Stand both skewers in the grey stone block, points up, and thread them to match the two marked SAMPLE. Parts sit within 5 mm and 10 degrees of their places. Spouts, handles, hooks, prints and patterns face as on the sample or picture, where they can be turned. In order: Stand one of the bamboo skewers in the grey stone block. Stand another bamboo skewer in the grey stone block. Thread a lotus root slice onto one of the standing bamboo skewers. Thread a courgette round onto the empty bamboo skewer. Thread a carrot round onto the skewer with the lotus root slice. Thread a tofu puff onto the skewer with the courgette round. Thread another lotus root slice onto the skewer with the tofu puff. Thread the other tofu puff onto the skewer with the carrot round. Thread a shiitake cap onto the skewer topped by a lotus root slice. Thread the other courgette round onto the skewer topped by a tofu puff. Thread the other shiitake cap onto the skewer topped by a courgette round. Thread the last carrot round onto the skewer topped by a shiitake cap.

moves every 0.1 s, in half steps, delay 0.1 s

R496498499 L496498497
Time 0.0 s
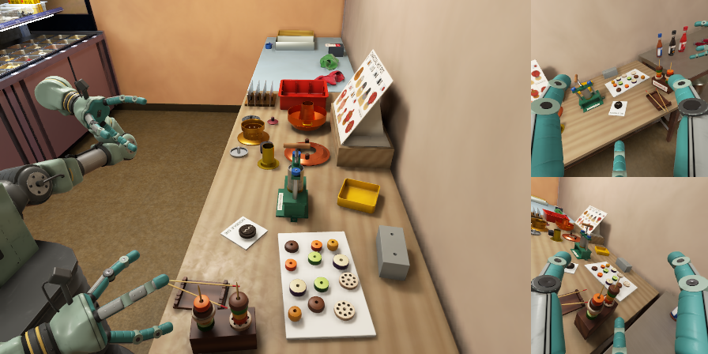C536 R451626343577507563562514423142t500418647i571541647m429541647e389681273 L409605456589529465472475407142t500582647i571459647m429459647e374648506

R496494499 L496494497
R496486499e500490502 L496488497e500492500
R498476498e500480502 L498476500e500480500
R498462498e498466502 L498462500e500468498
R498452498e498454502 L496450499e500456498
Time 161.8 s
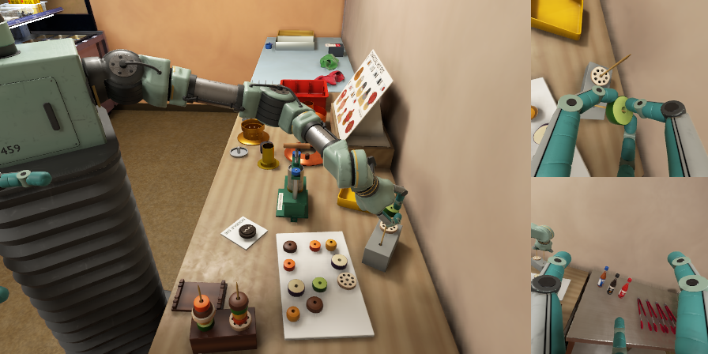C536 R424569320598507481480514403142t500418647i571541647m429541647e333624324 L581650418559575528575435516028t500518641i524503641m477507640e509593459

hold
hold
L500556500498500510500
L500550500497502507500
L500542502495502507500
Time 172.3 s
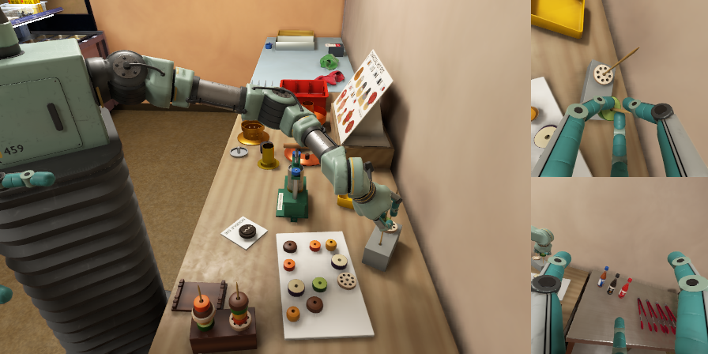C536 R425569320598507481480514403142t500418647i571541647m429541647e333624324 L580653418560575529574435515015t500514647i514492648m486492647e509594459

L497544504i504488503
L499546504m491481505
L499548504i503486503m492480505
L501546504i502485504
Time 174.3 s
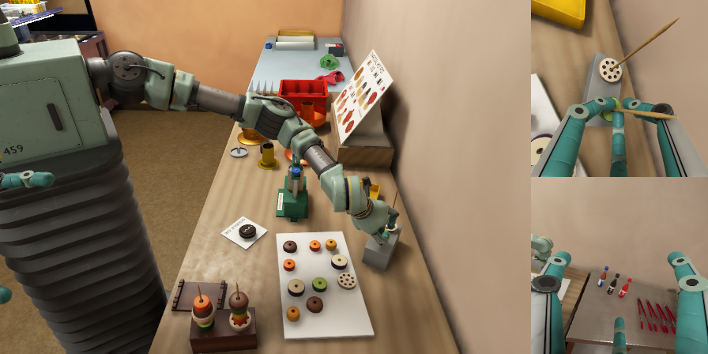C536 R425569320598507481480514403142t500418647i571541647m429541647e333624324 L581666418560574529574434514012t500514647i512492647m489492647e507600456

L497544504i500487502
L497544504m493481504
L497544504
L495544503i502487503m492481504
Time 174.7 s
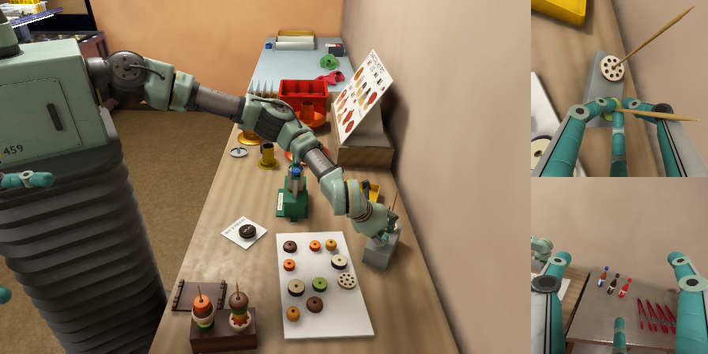C536 R425569320598507481480514403142t500418647i571541647m429541647e333624324 L581668418560575529574435514011t500514647i510492646m490492646e507601455

L495542503
L495542503i502488503m492482505
L497540504
L497538504i503488503m491482505
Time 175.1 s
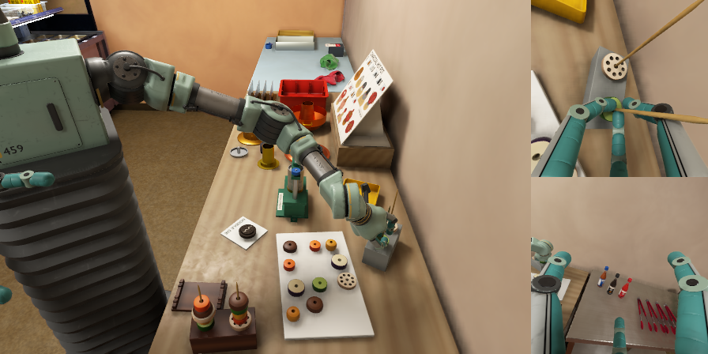C536 R425569320598507481480514403142t500418647i571541647m429541647e333624324 L581671418560575529574435514010t500514647i510492646m490492646e506602454

Lm491482505
hold
Li503487503m490482505
Li504487503
Lm489481506
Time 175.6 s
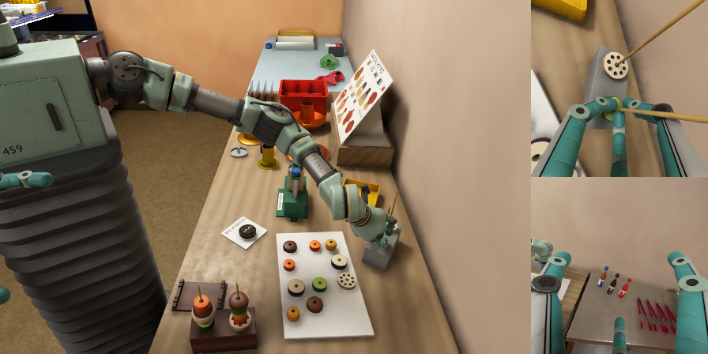C536 R425569320598507481480514403142t500418647i571541647m429541647e333624324 L581671418560574529574435514010t500514647i511493646m490494646e506603454

Li504487504m489481506
Lm488481506
L497532506
L497532504i504487504m487480506
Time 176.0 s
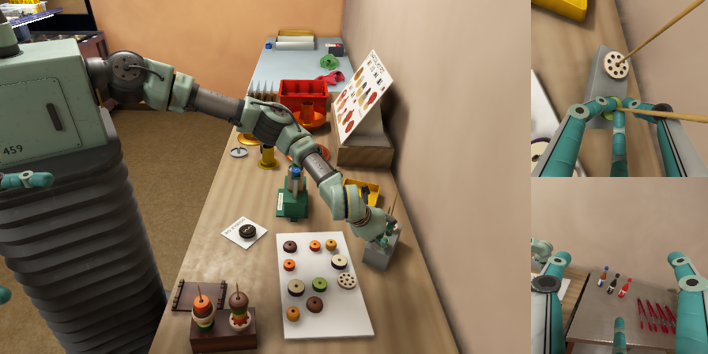C536 R425569320598507481480514403142t500418647i571541647m429541647e333624324 L581671418560575529574435514009t500514647i511493646m491494646e506603454

L497532504
L497534504m486479507
hold
L495534503i505486504m485478507
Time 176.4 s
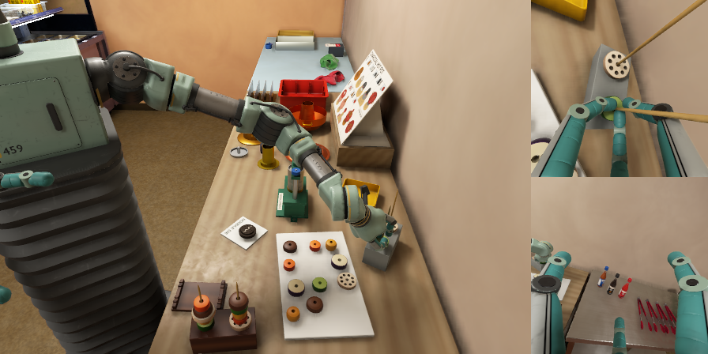C536 R425569320598507481480514403142t500418647i571541647m429541647e333624324 L581672418560575529574435514009t500514647i511493646m491495645e506603454

L495534503m484477507
hold
Lm483476508
Lm483475508
Li506486505m482475508
L497534504m482474508
Li506485505m481473508
hold
L498534500m480472508
L500532498i507485505
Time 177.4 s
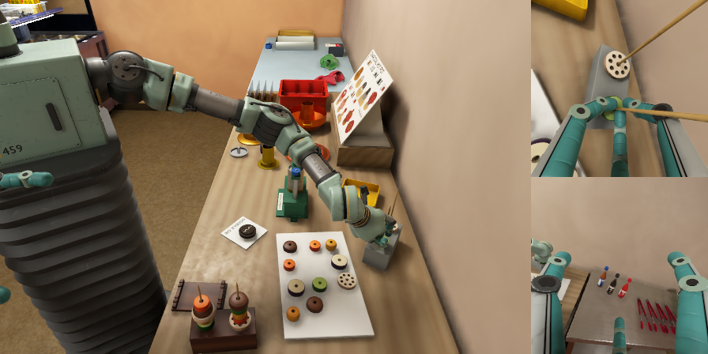C536 R425569320598507481480514403142t500418647i571541647m429541647e333624324 L580672418560574529574434514008t500514647i511494646m491496645e506603454

L501532494i507485504m479471507
L503530493i507485504
L504530489m478471507
L505528487i507485504m477471507
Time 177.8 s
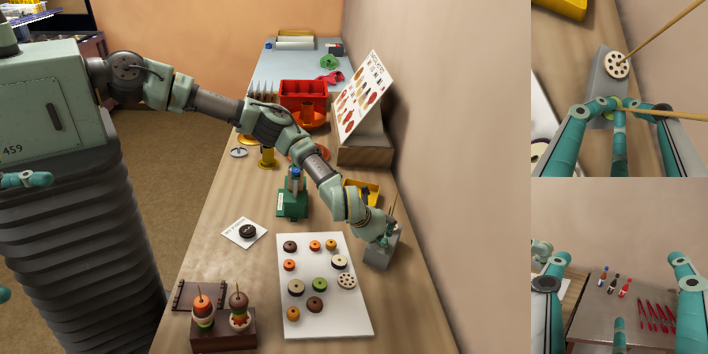C536 R425569320598507481480514403142t500418647i571541647m429541647e333624324 L581672418560574529574434514009t500514647i511493647m491495646e506604453

L505526487i507486504m476471507
L505526487
L503524486m475471507
L503524486i507488504m474472507
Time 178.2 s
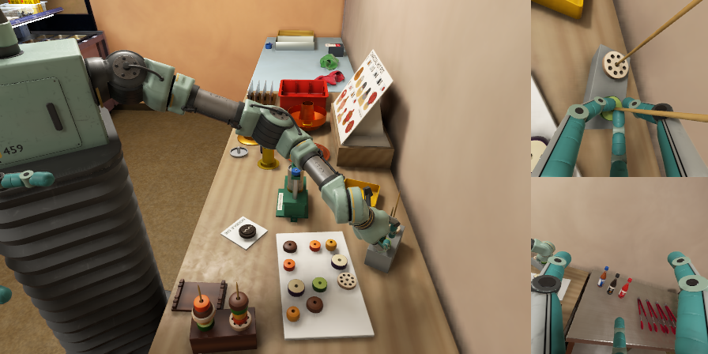C536 R425569320598507481480514403142t500418647i571541647m429541647e333624324 L582671416560574530574435514010t500514647i512491647m491493646e506604450

L503522486
L502522488i508489504m473472507
L502522488i508490504m473473507
L502522490i508491504m472474507
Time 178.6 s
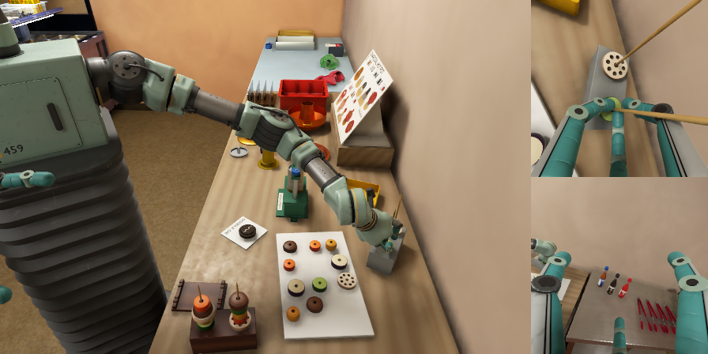C536 R425569320598507481480514403142t500418647i571541647m429541647e333624324 L583671414560575529574435514011t500514647i511490647m491492646e506604448

Li508492504
L499522496i508493504m471475507
Li508494504
Li508495504
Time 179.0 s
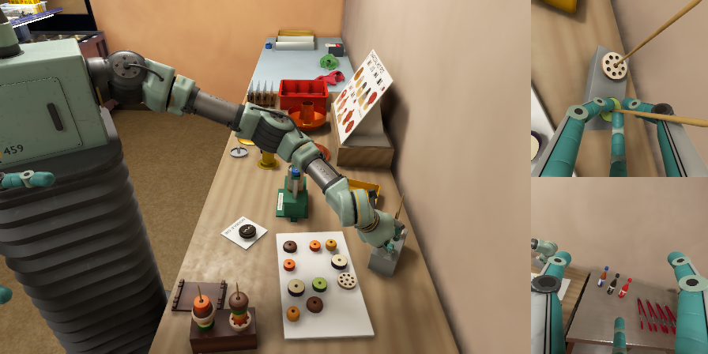C536 R425569320598507481480514403142t500418647i571541647m429541647e333624324 L584671413560575529575435514013t500514647i512490647m490491647e506604446

Li507495503m471476506
Li506496502
Li505496501m472476506
Li503497501
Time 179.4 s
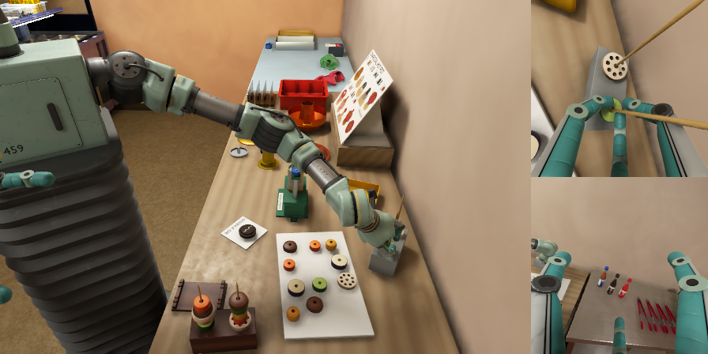C536 R425569320598507481480514403142t500418647i571541647m429541647e333624324 L584671413560575529574435514017t500514647i516490649m485493648e506604446

Li501497500m478475505
Li499498500m479474505
L496518501t500499500i498498500m480474506
L496508501i497499500m481474506
L496498501t500499499i497499499m483474505
L496492501i497501499m484474505
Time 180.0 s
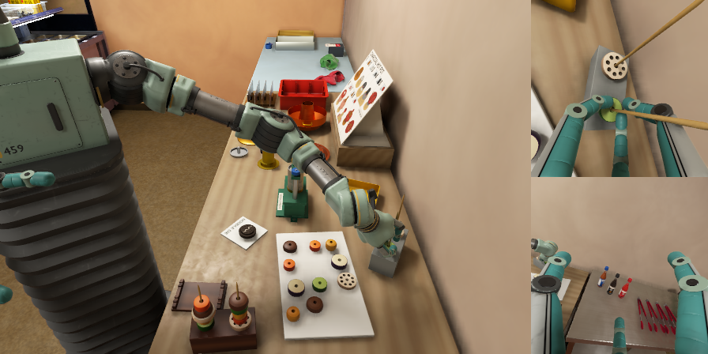C536 R425569320598507481480514403142t500418647i571541647m429541647e333624324 L584671413560575529574435514017t500513647i515490649m483494648e506604447

L496490501t500505499i501501498m482473503
L496492501t500506500
L494486501t500506500i502501499m484479502
L494470499m487483502
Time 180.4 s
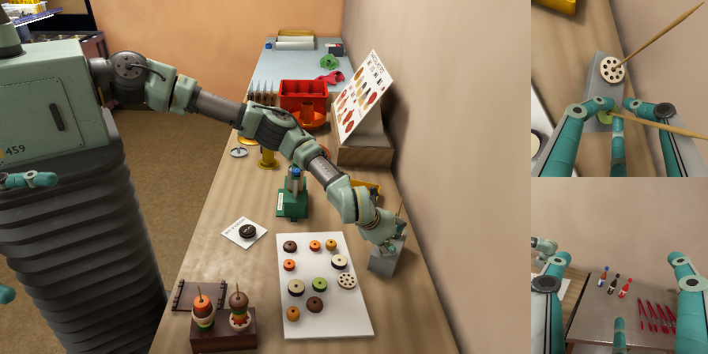C536 R426569321598507481480514403142t500418647i571541647m429541647e333624324 L584669413559575529575435514023t500516646i514491647m480484649e506603448

L496444499t500510500i507497500m483482500
L498414500t500517500i512493500m481482497
L498386502t500509501i507496500m495501498
L495366503t500506500i508495500m506513497
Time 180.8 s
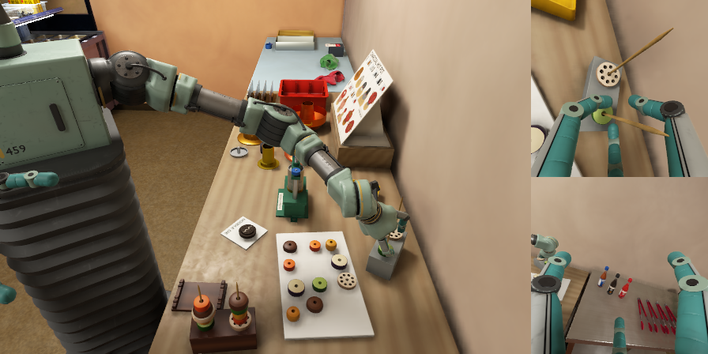C536 R427569320598507481480514403142t500418647i571541647m429541647e333624324 L584663412559575529575436514050t500527646i520489646m465466650e507600450

L480374508498502500500m511517498
L450410517498508498500t500501500m508513498
L415464526496514497500m504507499
L394516532497516495500
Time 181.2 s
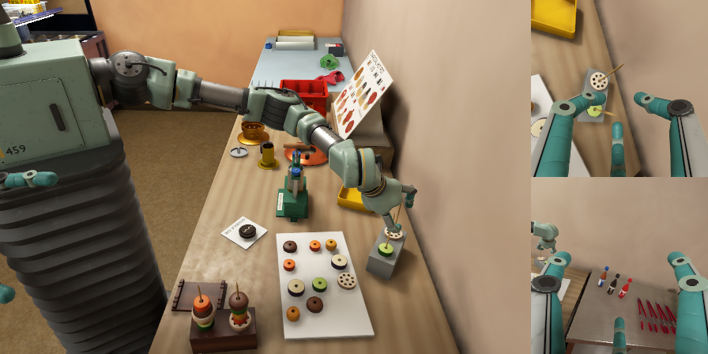C536 R426569321598507481480514403142t500418647i571541647m429541647e332624324 L582644413559575528575436514050t500532646i527484646m470480647e510592457

L383552536495518495500m501502500
L379572536494518497500
L379580536494520497500
L379580534494518497500
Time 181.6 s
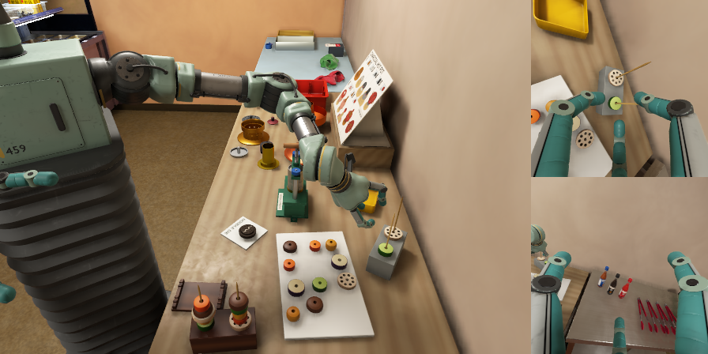C536 R426569321598507481480514403142t500418647i571541647m429541647e333624324 L565649418564574520574433508049t500532647i528484646m472484647e508587472

L381580534494518497500
L381580534494518497500
L387582535494518497500
L400584532494518497500
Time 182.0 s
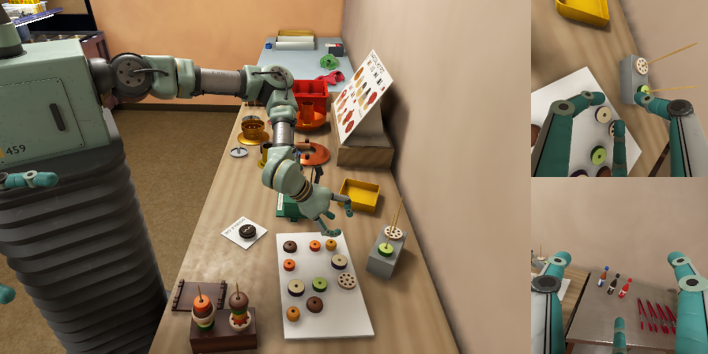C536 R426569320598507481480514403142t500418647i571541647m429541647e333624324 L547662423567573511573432502048t500532647i528484646m472484647e506586479

L425582528496516497500
L460576519e493538493
L488560512498506498500
L501538504
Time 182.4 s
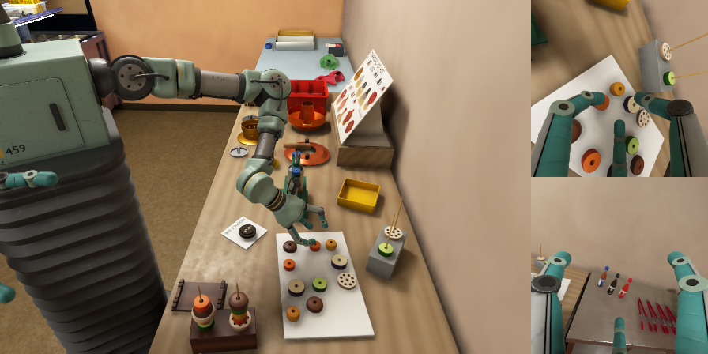C536 R426569321598507481480514403142t500418647i571541647m429541647e333624324 L534675427569572504572431497048t500532647i528484646m472484647e504590480

L502516502
hold
hold
hold
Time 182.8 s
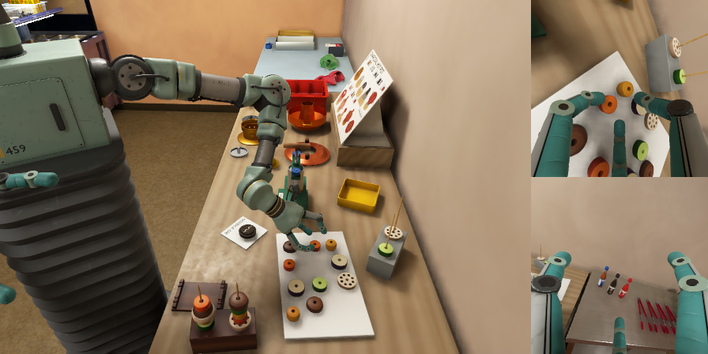C536 R426569320598507481480514403142t500418647i571541647m429541647e333624324 L534680428570572502572430497048t500532647i528484646m472484647e504593479

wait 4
L500498500
hold
hold
hold
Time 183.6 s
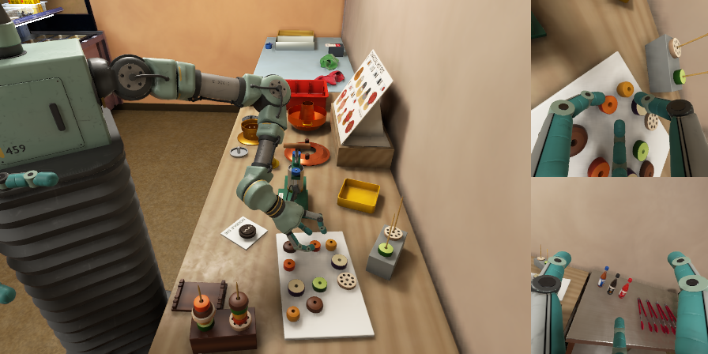C536 R426569321598507481480514403142t500418647i571541647m429541647e333624324 L534680428570572503572430497048t500532647i528484646m472484647e504593479

L512506500500502500500
L522516500
L524528501
L515532499
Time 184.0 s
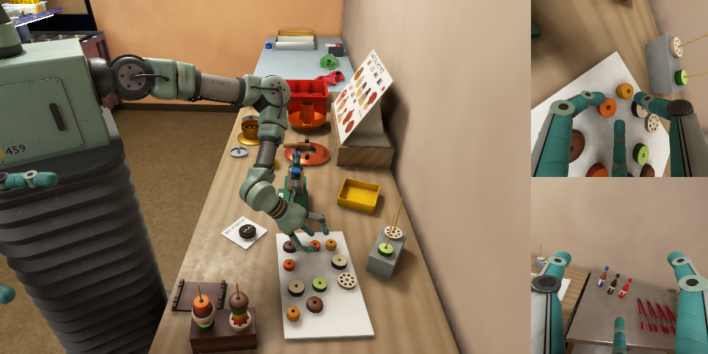C536 R426569321598507481480514403142t500418647i571541647m429541647e333624324 L537682428570572502572430496048t500532647i528484646m472484647e504593479

L504524501
L500512502
L498502502
Lt500496500i497502500m504502500
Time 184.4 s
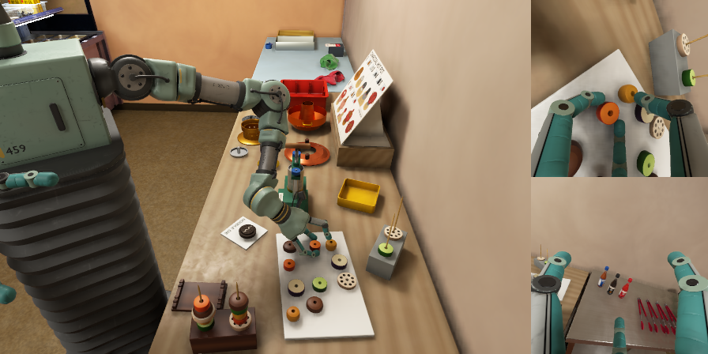C536 R426569321598507481480514403142t500418647i571541647m429541647e333624324 L538686428570572502572430496048t500532647i528484646m472484647e504596478

Lt500488500i490506500m511506500
Lt500488500i490506500
Lt500488500i490506500m511506500
Lt500500499i497501498m503501498
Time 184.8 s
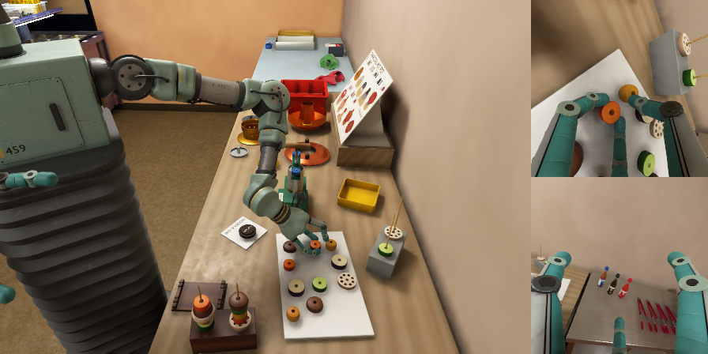C536 R426569321598507481480514403142t500418647i571541647m429541647e333624324 L538686428570572502572430496032t500521647i523488648m478488648e504596478

Lt500499498i492503496m509503495
Lt500495496i485506492m515507491
Lt500491495i482508491m518508490
hold
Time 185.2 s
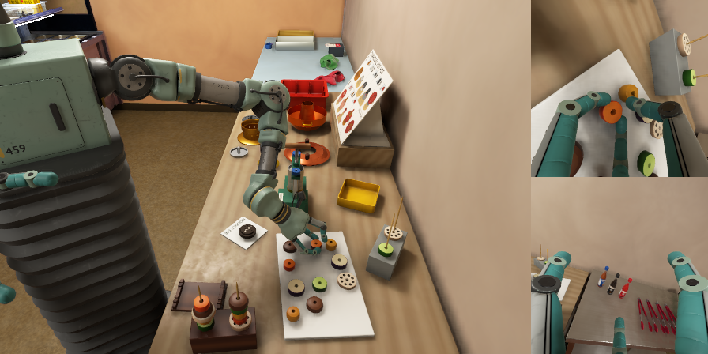C536 R426569321598507481480514403142t500418647i571541647m429541647e333624324 L538686428570572502572430496027t500517644i522491646m479492646e504596478

hold
Lt500499500m517503494
hold
hold
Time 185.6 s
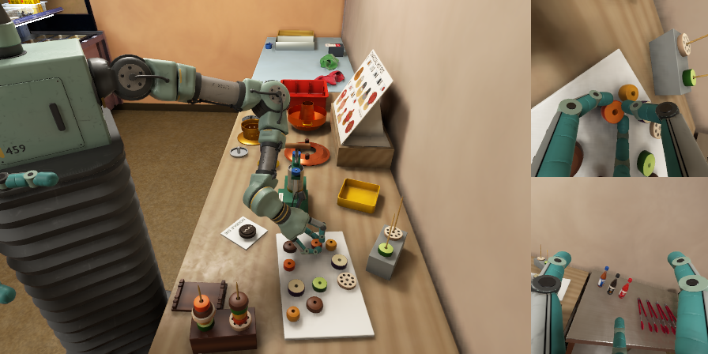C536 R426569321598507481480514403142t500418647i571541647m429541647e333624324 L538686428570572502572430496022t500512641i522494645m479495645e504596478

Lm517503493
hold
hold
hold
hold
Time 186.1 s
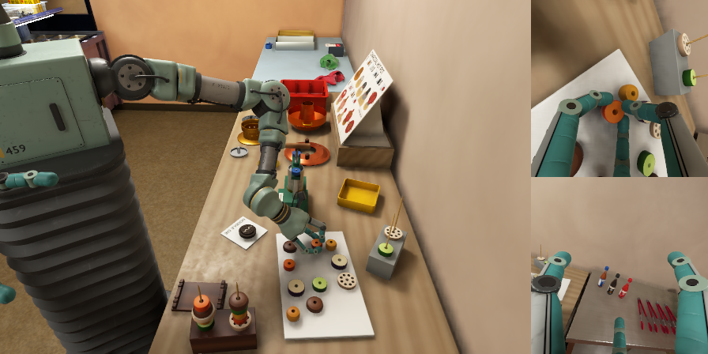C536 R426569321598507481480514403142t500418647i571541647m429541647e333624324 L538686428570572502572430496022t500512641i522494645m479495645e504596478

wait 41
L500480500502502502500
L506462501504504503500
L526442503507508503500
L546434507513514507500
L572428508518520510500
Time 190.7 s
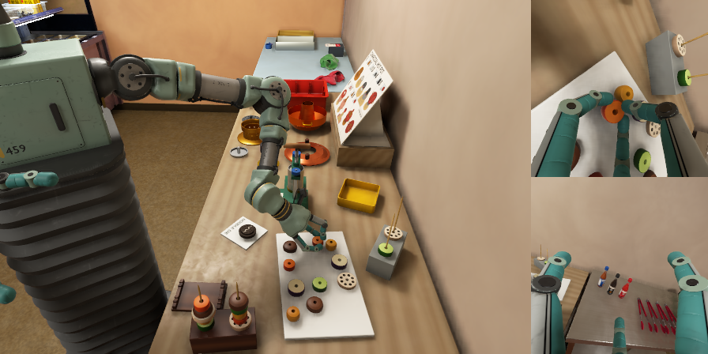C536 R426569321598507481480514403142t500418647i571541647m429541647e333624324 L539682428569573502573431494022t500512641i522494645m479495645e504593479

L591424505522526512500
L598410501518530512500
L595396496514530513500
L585380494506530509500
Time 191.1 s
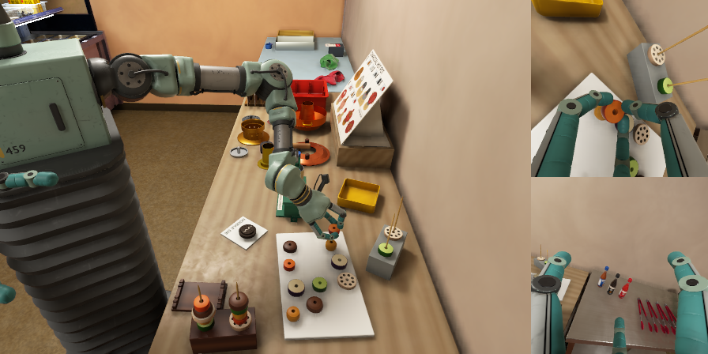C536 R426569321598507481480514403142t500418647i571541647m429541647e333624324 L552671428565576502575437478022t500512641i522494645m479495645e505582482

L574370496500528508500
L567366503493526507500
L564366508487526506500
L565376513483524505500
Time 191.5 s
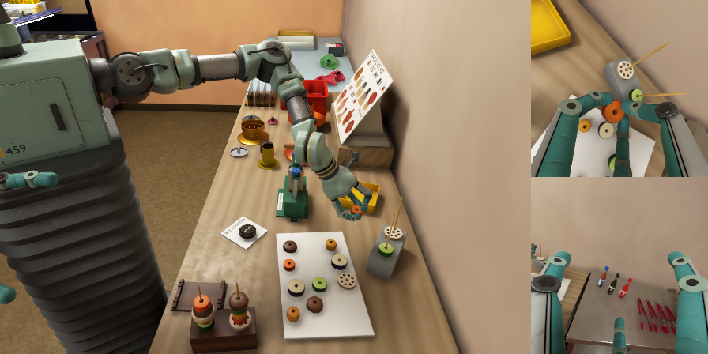C536 R426569321598507481480514403142t500418647i571541647m429541647e332624324 L565653427560580494574442465022t500512641i522494645m479495645e504570487

L567396513483522503500
L566436505485518501500
L560474497488512500500
L540498493
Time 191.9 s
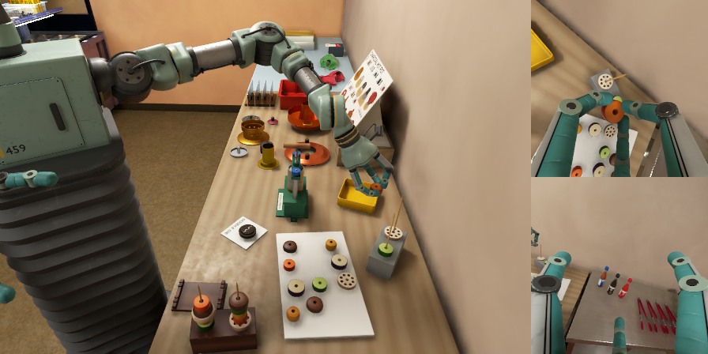C536 R426569321598507481480514403142t500418647i571541647m429541647e333624324 L576636429556580479571440462022t500512641i522494645m479495645e501561492

hold
hold
hold
hold
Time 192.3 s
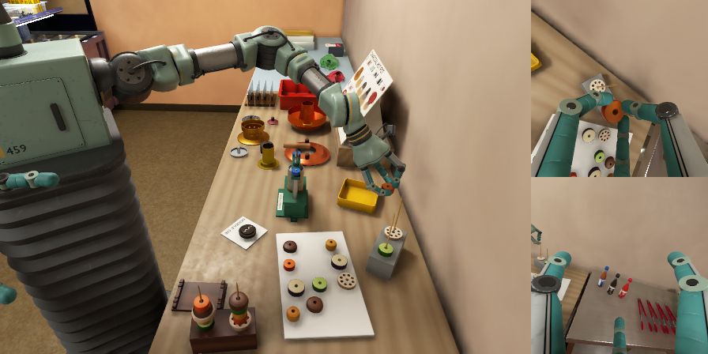C536 R427569320598507481480514403142t500418647i571541647m429541647e332624324 L581636427556579475570439462022t500512641i522494645m479495645e502564490

hold
hold
hold
hold
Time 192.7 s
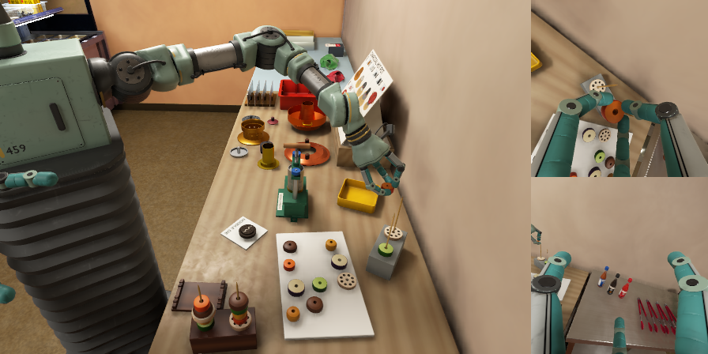C536 R426569321598507481480514403142t500418647i571541647m429541647e332624324 L581636428556579475570439462022t500512641i522494645m479495645e502564490

hold
hold
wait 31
L512496500
L529496499
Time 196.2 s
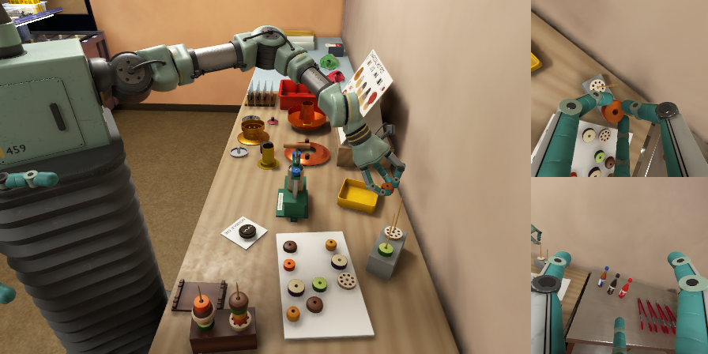C536 R426569321598507481480514403142t500418647i571541647m429541647e332624324 L581636428556579475570439462022t500512641i522494645m479495645e502564490

L543498498
L547500497
L545504499
L537510499
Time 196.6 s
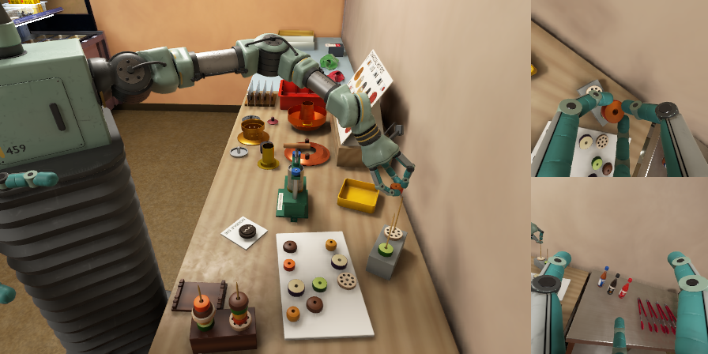C536 R426569321598507481480514403142t500418647i571541647m429541647e332624324 L588636427556579475570439462022t500512641i522494645m479495645e504568487

L524514501
L512518500
L502518500
L498518502
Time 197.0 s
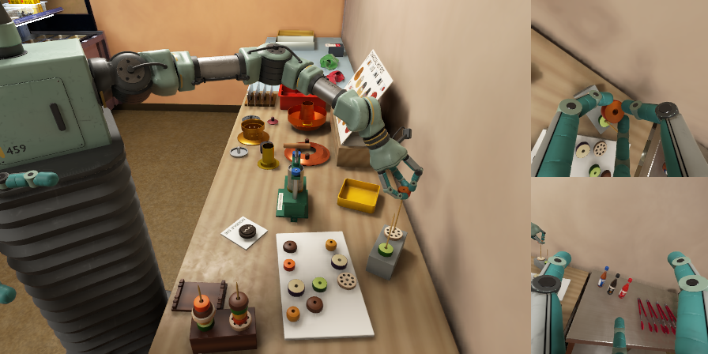C536 R426569321598507481480514403142t500418647i571541647m429541647e332624324 L593639427556579475570439462022t500512641i522494645m479495645e506573484

L498516502
L498516502
L498516502
L496518501
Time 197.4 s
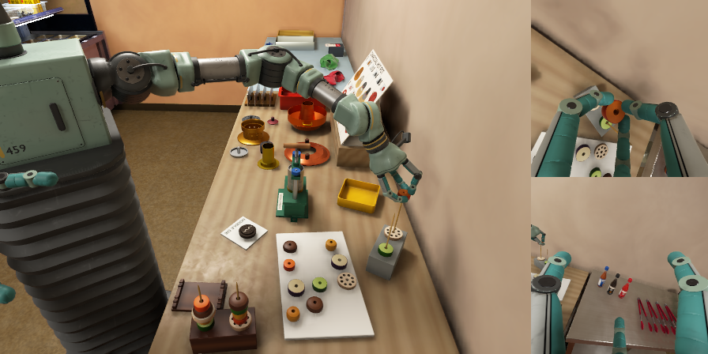C536 R426569321598507481480514403142t500418647i571541647m429541647e332624324 L593642427556579475569439462021t500512641i522496644m479497644e506574483

hold
hold
hold
hold
